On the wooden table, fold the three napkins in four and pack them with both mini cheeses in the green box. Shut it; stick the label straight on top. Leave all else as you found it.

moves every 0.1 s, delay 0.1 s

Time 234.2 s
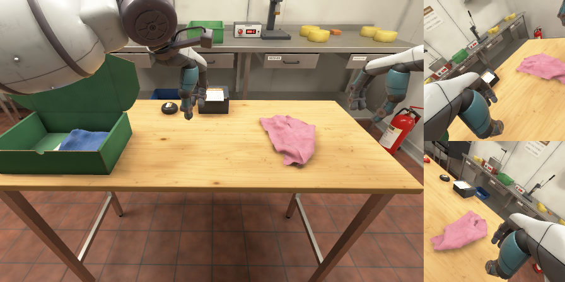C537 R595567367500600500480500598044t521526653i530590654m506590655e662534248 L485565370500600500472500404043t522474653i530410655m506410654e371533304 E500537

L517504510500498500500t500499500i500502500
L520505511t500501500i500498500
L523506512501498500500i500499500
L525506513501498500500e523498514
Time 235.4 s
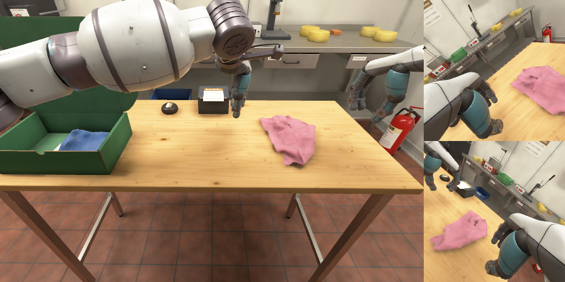C537 R595567367500600500480500598044t521526653i530590654m506590655e662534248 L516575388500600500481500402043t522473653i530410654m506410654e401535321 E500537

L528513518501497500500
L528513518501497500500
L528513518501497500500e533503508
L529513519500497500500e535503507
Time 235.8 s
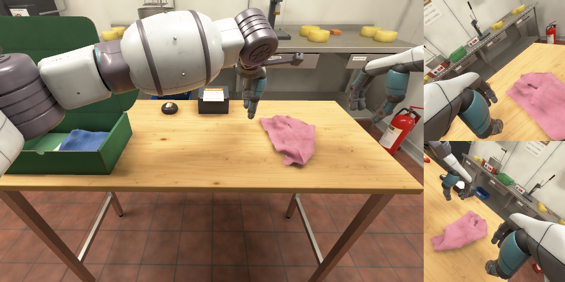C537 R595567367500600500480500598044t521526653i530590654m506590655e662534248 L528581396500600500485500401043t522473653i530410654m506410654e415538325 E500537

L530513521501496500500e538504506
L530514522501496499500e539505505
L527515520501496499500
L521515516501497500500
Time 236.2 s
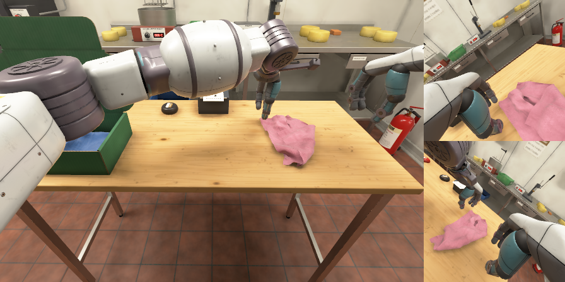C537 R595567367500600500480500598044t521526653i530590654m506590655e662534248 L542588406500600499491499400043t522473653i530410654m506410654e436541328 E500537

L514514511501497500500
L508514507501497500500
L504515503
L501515501
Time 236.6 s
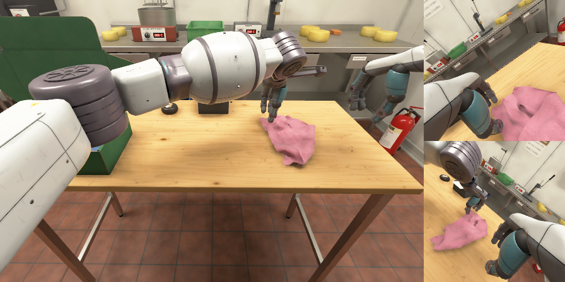C537 R595567367500600500480500598044t521526653i530590654m506590655e662534248 L546594410499600499495499400043t522473653i530410654m506410654e443544329 E500537

L500515500
L499514500e498505500
L499512499e498503500
L500509500
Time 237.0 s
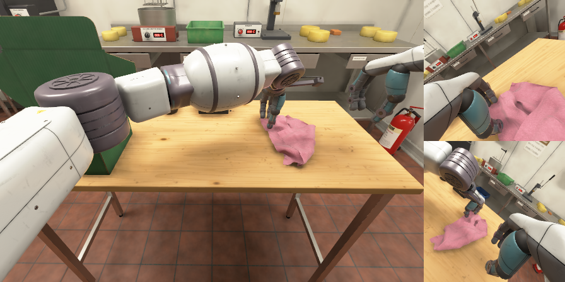C537 R595567367500600500480500598044t521526653i530590654m506590655e662534248 L546600409500600500495500400043t522473653i530410654m506410654e442546328 E500537

L500505500
hold
L500502500
Lt500501501
Lt500500501i500501500m500501500
Lt500496500i500505500m500504500
L500503499t500496500
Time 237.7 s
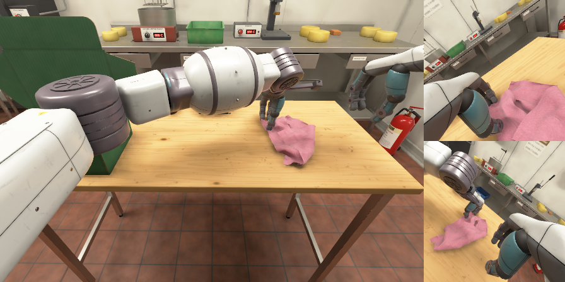C537 R595567367500600500480500598044t521526653i530590654m506590655e662534248 L546601410500600500495500400042t522473653i530411654m506410654e442547329 E500537

Lt500495500i500505500m500504500
Li500505500m500504500
Lt500495500i500505500m500504500
Lt500495500i500505500m500504500
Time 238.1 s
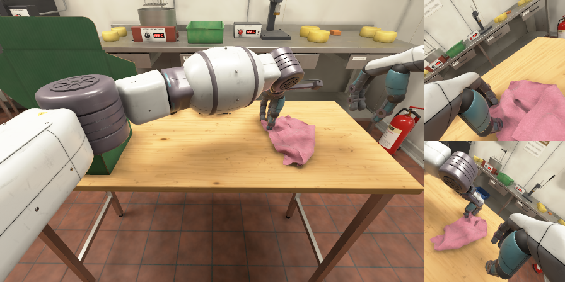C537 R595567367500600500480500598044t521526653i530590654m506590655e662534248 L546601409500600500495500400034t521471653i530417655m506416654e442547329 E500537

Lt500494500i500505500m500504500
Lt500493499i500505500m500504500
Lt500493499i500505500m500504500
Lt500493499i500505500m500504500
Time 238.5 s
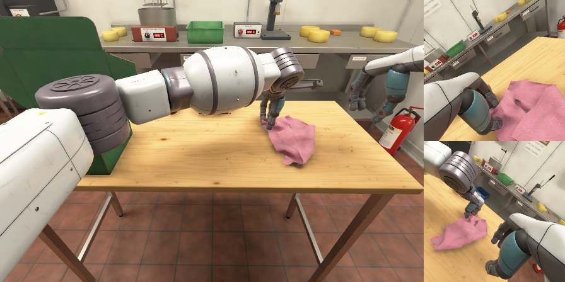C537 R595567367500600500480500598044t521526653i530590654m506590655e662534248 L546601409500600499495499400023t521466653i530424655m506421654e442547329 E500537

Li500505500m500504500
Lt500495500i500505500m500504500
Lt500496500i500506500m500504500
Lt500496500i500507499m500504500
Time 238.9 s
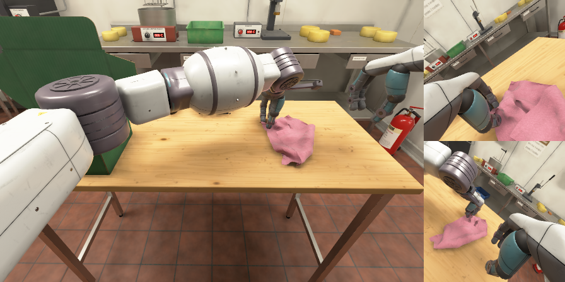C537 R595567367500600500480500598044t521526653i530590654m506590655e662534248 L546601409500600500495500400014t521461653i530428655m506426654e442547329 E500537

Lt500495500i500507499m500505500
Lt500495500i500506500m500505500
Lt500494500i500505500m500505500
Lt500493499i500505499m500505500
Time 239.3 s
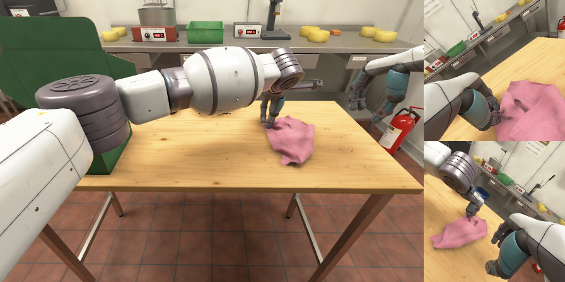C537 R595567367500600500480500598044t521526653i530590654m506590655e662534248 L546601409500600500495500400005t521459654i530435655m506431654e442547329 E500537

Lt500492499m500505500
Lt500492499m500505500
Lm500505500
L499503501t501486496i499508497m500504498
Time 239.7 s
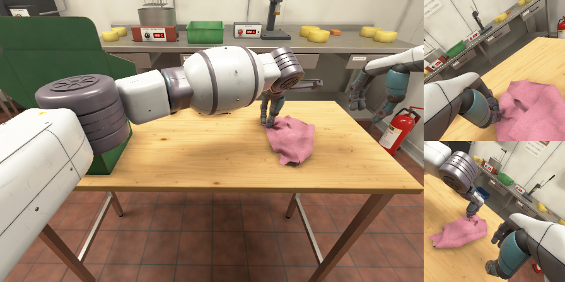C537 R595567367500600500480500598044t521526653i530590654m506590655e662534248 L546601409500600500495500400000t521456654i530437655m506435655e442547329 E500537

L498500501t503474490i498517493m501507495
L495495502t504464484i498524489m501510494
L493489502
L491487501
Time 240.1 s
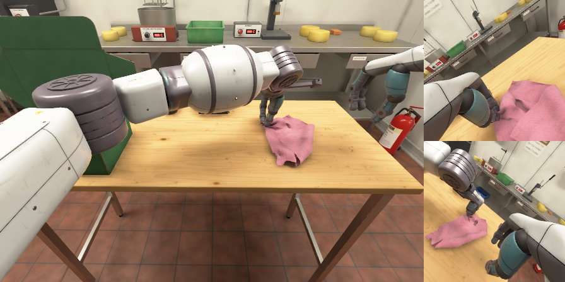C537 R595567367500600500480500598044t521526653i530590654m506590655e662534248 L545599409500600500495500400000t520454654i528437655m506440653e441547328 E500537

L489489500
L486492501
L484494502e484495499
L483496502e484495499
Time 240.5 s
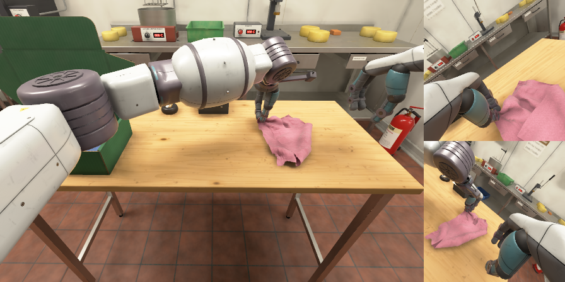C537 R595567367500600500480500598044t521526653i530590654m506590655e662534248 L539595410500600500495500400000t519453653i530439655m506439653e435544328 E500537

L483497501
L481498501
L479498501
L478499501
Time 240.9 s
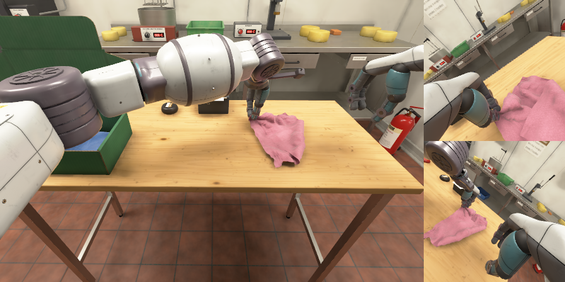C537 R595567367500600500480500598044t521526653i530590654m506590655e662534248 L532593410500600500495500400000t519453653i530439655m506439653e430543328 E500537

L477499501
L477499502e481498497
L479499501e483497497
L483499501e485498497
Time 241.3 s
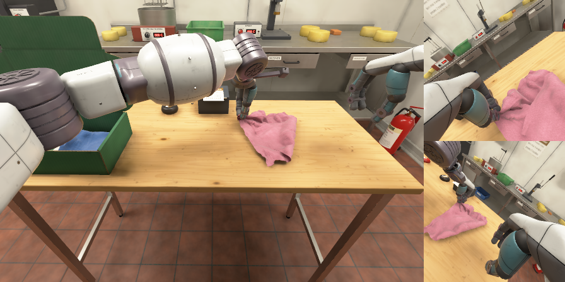C537 R595567367500600500480500598044t521526653i530590654m506590655e662534248 L522593411500600500495500400000t519453653i530439655m506439653e421544327 E500537

L487500500
L491500501
hold
hold
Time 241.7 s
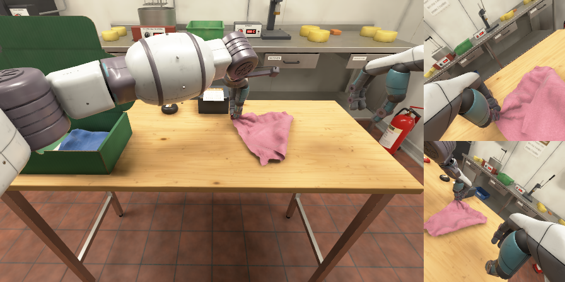C537 R595567367500600500480500598044t521526653i530590654m506590655e663534248 L517593411500600500495500400000t519453653i530439655m506439653e416543325 E500537

hold
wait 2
R498500504t500502500m500498500
R497501508500501500500t500506500i500496500m500495500
R495502513m500495500
